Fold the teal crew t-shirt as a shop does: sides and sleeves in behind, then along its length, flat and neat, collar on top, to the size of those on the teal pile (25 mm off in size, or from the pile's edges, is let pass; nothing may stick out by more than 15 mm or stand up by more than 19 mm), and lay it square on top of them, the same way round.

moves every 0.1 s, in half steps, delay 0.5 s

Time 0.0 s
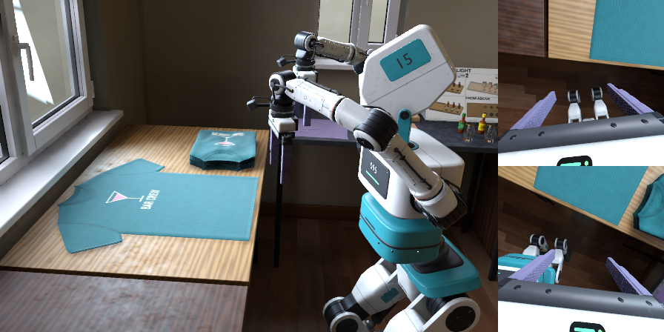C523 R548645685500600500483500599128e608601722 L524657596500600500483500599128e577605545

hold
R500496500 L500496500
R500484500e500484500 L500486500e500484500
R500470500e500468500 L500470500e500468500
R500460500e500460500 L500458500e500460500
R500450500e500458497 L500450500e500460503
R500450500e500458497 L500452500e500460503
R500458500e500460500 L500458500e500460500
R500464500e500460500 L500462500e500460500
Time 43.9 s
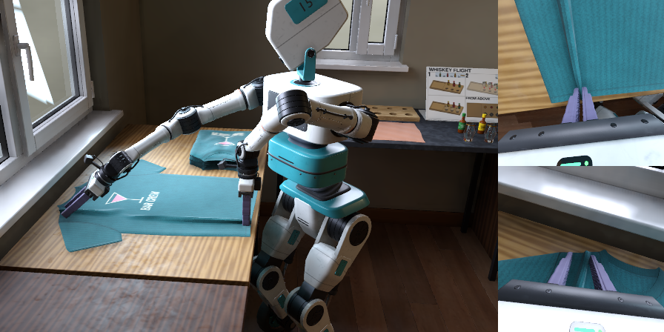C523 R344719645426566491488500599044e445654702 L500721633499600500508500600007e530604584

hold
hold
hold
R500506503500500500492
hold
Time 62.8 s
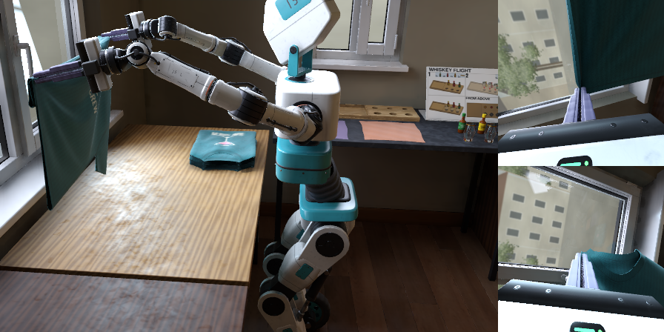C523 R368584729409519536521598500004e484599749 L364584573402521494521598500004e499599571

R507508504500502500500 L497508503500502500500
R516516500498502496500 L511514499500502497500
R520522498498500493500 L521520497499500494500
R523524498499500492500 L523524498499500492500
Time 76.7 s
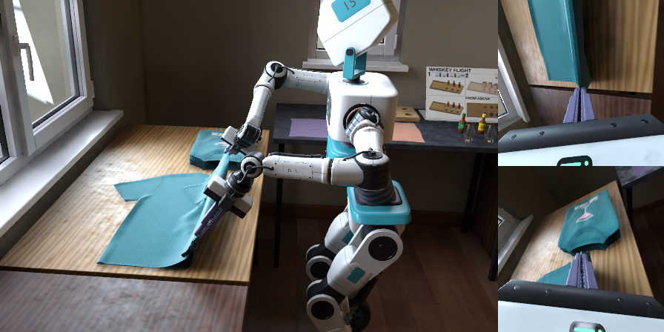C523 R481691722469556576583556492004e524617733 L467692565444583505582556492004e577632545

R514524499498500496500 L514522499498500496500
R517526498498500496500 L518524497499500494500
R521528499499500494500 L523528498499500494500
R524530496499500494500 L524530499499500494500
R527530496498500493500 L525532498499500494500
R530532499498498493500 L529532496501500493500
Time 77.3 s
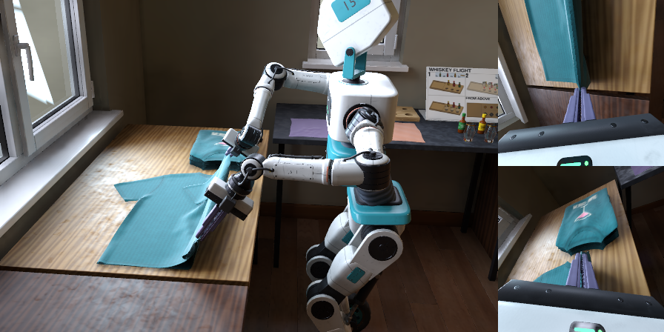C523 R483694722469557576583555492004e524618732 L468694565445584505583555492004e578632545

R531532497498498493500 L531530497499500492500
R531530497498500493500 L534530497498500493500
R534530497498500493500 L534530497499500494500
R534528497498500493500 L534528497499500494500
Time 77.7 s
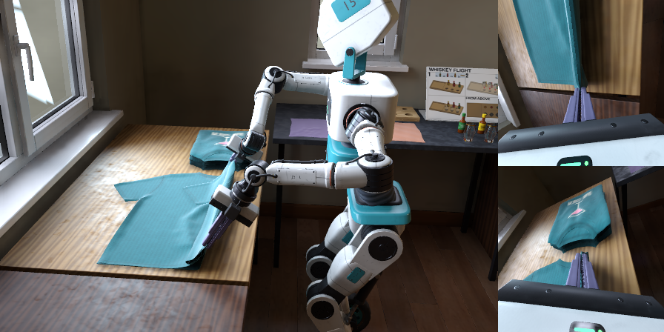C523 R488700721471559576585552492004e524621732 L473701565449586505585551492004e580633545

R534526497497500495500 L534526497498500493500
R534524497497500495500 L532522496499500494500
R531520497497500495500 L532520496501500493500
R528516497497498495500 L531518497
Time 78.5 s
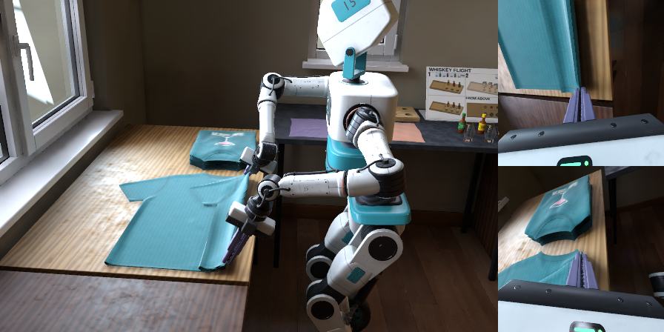C523 R502713720476564573590544492004e523628733 L487713563457590504590543492004e588636544

hold
hold
hold
R500500500500500500512 L500500500500500500512
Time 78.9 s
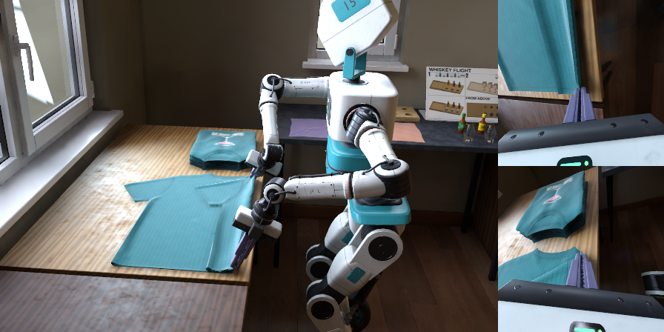C523 R507716720477566572591541492004e523629734 L492716563459591503591541491004e591637544

hold
hold
hold
hold
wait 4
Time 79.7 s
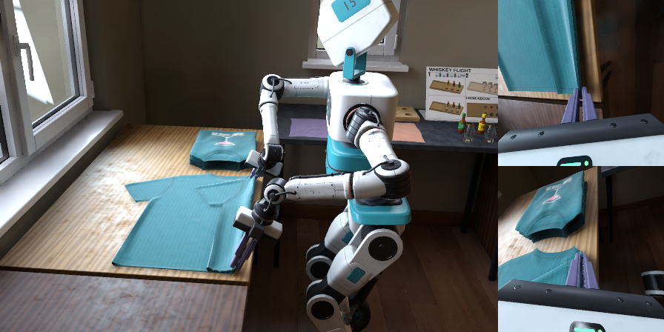C523 R507716720477566572591541492014e523630734 L493716563459591503591541491016e591637544

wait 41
R500500500500500500510 L500500500500500500510
hold
hold
hold
hold
hold
L500498500
R504496495 L506494499
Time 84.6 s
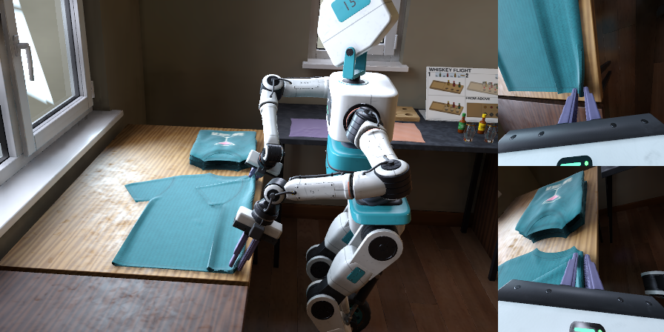C523 R507716720477566572591541492016e523630734 L493716563460591503591541491025e591637544

R508492491500500500503 L508488499500500500503
R513486485 L514482499
R515482479500500500510 L518476500500500500511
R519478474 L523470498
R523476472500500500513 L525466498501500498508
R526474469 L528462497
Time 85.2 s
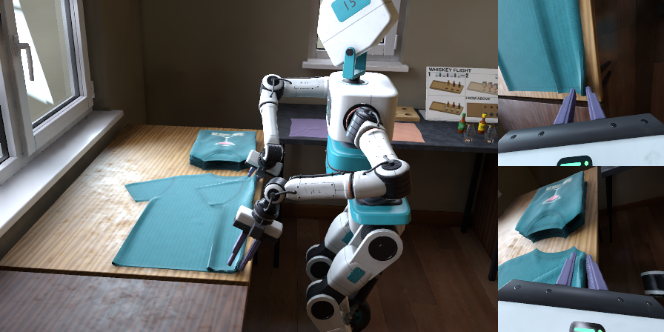C523 R508716719477566572591541492026e523630734 L493716563460591503591541491026e592637544

R526472469501500498507e507480467 L529462496500500500507
R521474471 L527466496e530512507
R516480477 L520474498e521516507
R509490489 L510486500e510510503
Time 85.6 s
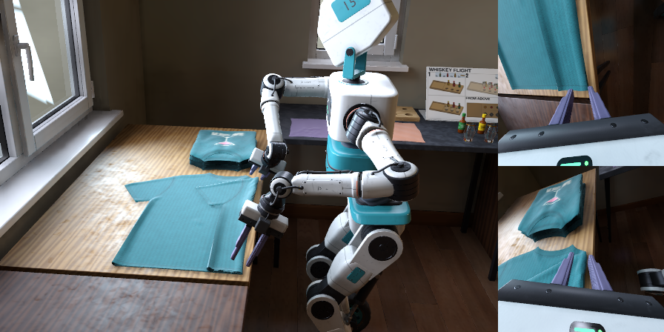C523 R511712715477566572591541491036e524628731 L497710562459591503591541491037e597639545

Le503498500
hold
hold
R495490512496500499500e500474513 L492492516500500497500
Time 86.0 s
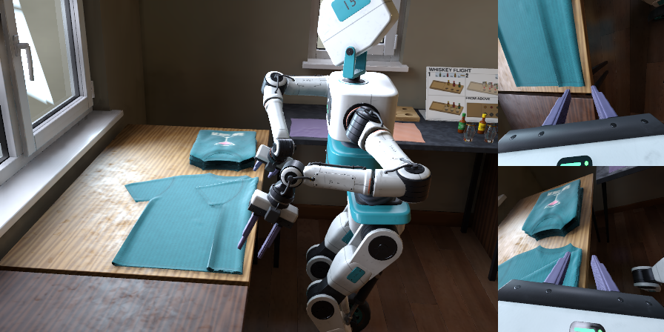C523 R516706708477566572591541492052e525625725 L503702562459591503591541492051e605641546

R491480526491502498500e500448531 L483484533498502496500
R487474538488502498500e503438544 L478480542498504496500
R488472542488502498500e506436552 L477480546499504494500
R486468545488502495500e508446566 L475476552499504494500
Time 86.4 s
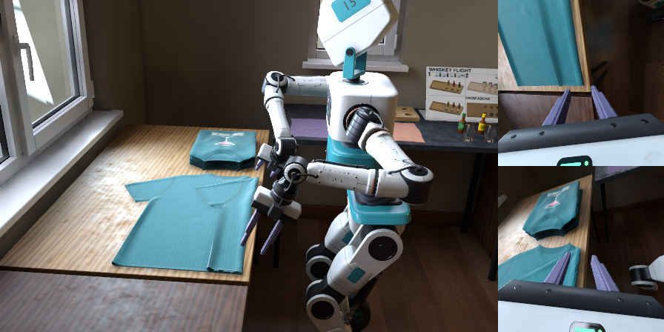C523 R518704707477566572591540492052e525624724 L505700562460591504591541491051e606642547

R483466548487502494500e509458580 L473474558498504493500
R481468554485502496500 L469476563498504493500
R480470559485502496500 L468478567499506492500
R477474562485502496500 L468480570499506492500
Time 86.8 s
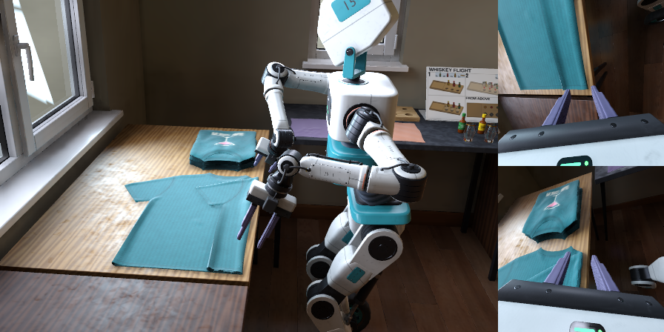C523 R516701712478570568591539489052e525615730 L502697568462592503592538490051e600639545

R475478565483502496500 L466482573499506492500
R474486566483502496500 L465488577499506492500
R471492569483502496500 L464494582498506490500
R470494571481502495500e544516594 L462498583498506490500e407462543
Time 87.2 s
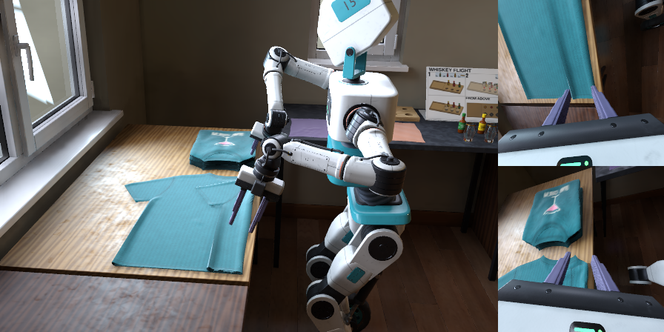C523 R512693723481577561592535484052e527605747 L495692580467594503593533487051e585634544

R468496573481502495500 L464496584499506492500e411466551
R467498574483502496500 L464494584498506493500e417470556
R466496573483502496500 L464498584499506492500e422474563
R464496572481502495500 L464498584499506492500
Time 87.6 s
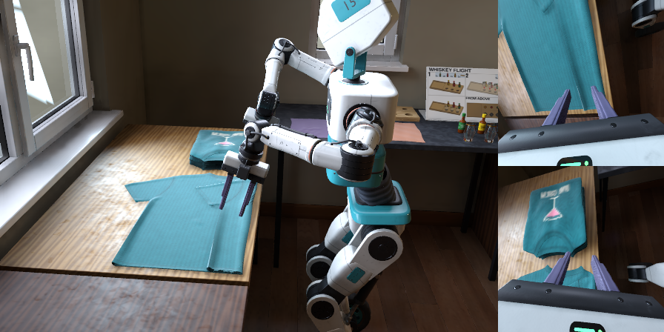C523 R507689737485585550593529478052e534601770 L488688597474596504595526482051e565626548

R464496572483502496500 L464496584498508493500
R464498572483502496500 L465496583498506493500
R465498567483502496500 L466498578499506492500
R464498566484502497500 L469500575499506492500
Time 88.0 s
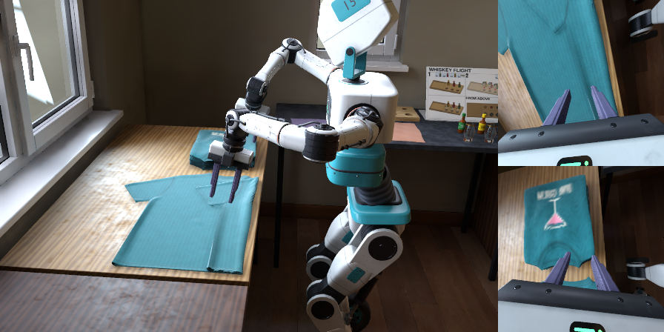C523 R499688753489592537594522473052e545605790 L479687616481598503596519477051e544619559

R466498563485502496500 L471500572498506493500
R469500560487502497500 L472498568499504494500e466496576
R470498555488502498500 L473498564499504494500
R471500551488502498500 L476498558498504496500
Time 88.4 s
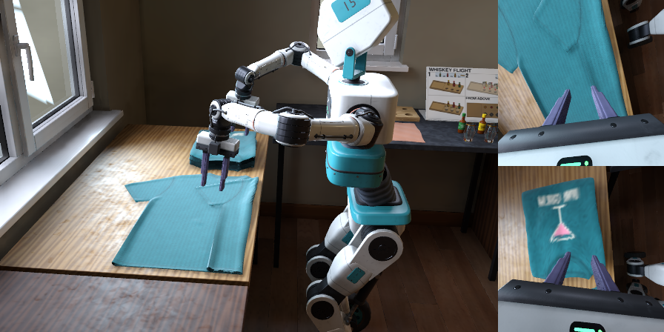C523 R491687769494597523594514469052e554610800 L471687634489599502595512473051e528615576

R471500544488500498500 L478502555500504497500
R475500539491500498500 L482502547500504497500
R479498535493502499500 L485500540500502497500
R488500521 L491498524
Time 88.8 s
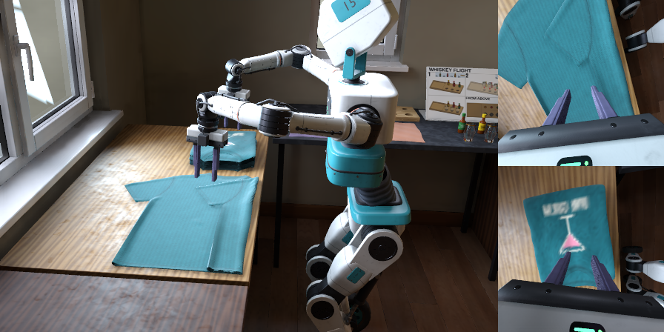C523 R484687784497599511594506466052e556613803 L465687651495600501595505468051e518615594

L496500507500500500500
hold
R498500499500500500500
R500500500
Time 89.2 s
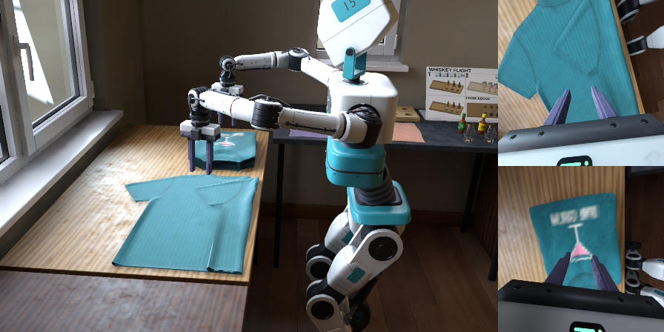C523 R478686794499600502594501465052e553616801 L460687663499600500594501465051e513617610

hold
B500500505
B501500513
B502500522
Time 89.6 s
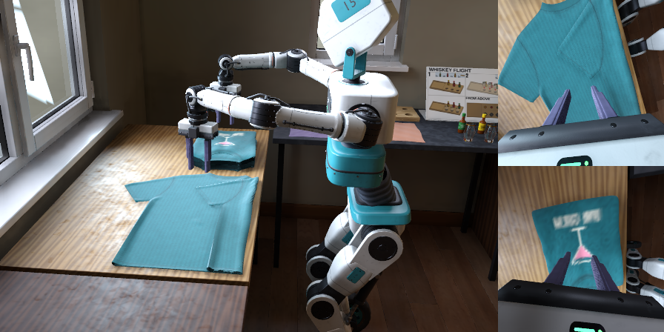C523 R476686797499600500594501465052e551617800 L459687666500600500594500465051e512618614

R498500499 L500500497 B503500530
R498500499 B503500538
R500500497 B503500546
R500500497 B504500553
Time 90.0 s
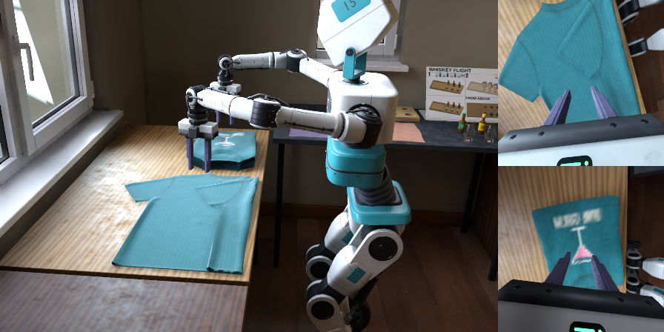C523 R476686796500600500594500465052e551617800 L459687665500600500594500466051e513617613

L500500497 B505500560
R498500499 B505501565
B505501570
B506500573
